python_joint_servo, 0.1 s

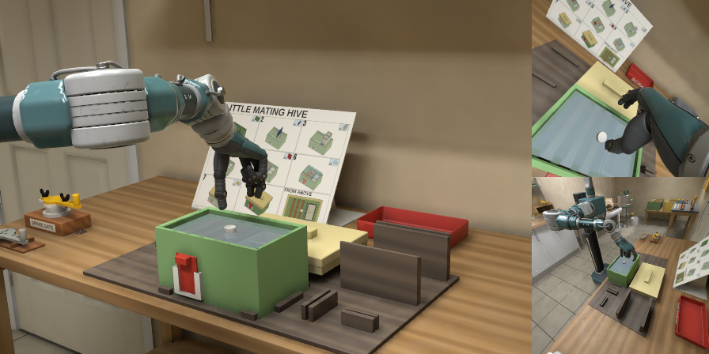R joints 111 72 -117 100 74 -51 35, 575 -359 185, -1 -1 -100, 100 -2 -1, 75, tips 15 3 124, 23 93 125, 6 93 125, -10 40 66, -22 39 60. Torso joints 687. Base. Camera -405 -1173 553, 77 59 -25, 60 -80 -4
arm.servo_j([1.940, 1.265, -2.035, 1.739, 1.300, -0.891, 0.605])
arm.gripper.move(0.075)
arm.move_thumb(0.015, 0.003, 0.124)
arm.move_index(0.023, 0.093, 0.125)
arm.move_middle(0.006, 0.093, 0.125)
arm.move_ring(-0.010, 0.040, 0.066)
arm.move_little(-0.022, 0.039, 0.060)
torso.move(0.687)
base.move(0.000, 0.000, 0.000)

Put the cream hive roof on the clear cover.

arm.servo_j([1.888, 1.123, -2.032, 1.543, 1.383, -0.829, 0.541])
arm.gripper.move(0.054)
arm.move_thumb(0.015, 0.016, 0.124)
arm.move_index(0.023, 0.081, 0.125)
arm.move_middle(0.006, 0.081, 0.125)
arm.move_little(-0.021, 0.039, 0.060)
torso.move(0.688)
